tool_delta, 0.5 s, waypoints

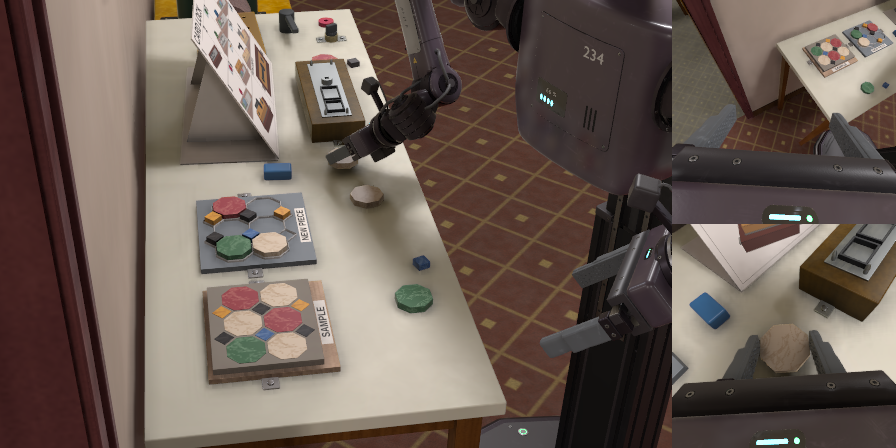R 19 1033 1735, -58 64 50, 66 0 75, 57. L 242 671 817, -66 68 32, 43 -1 90, 110. Base. Camera 1920, 0 57 82, 100 0 0

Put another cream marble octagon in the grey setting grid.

R526436479525500479492 L499500500500500500500 B500500500
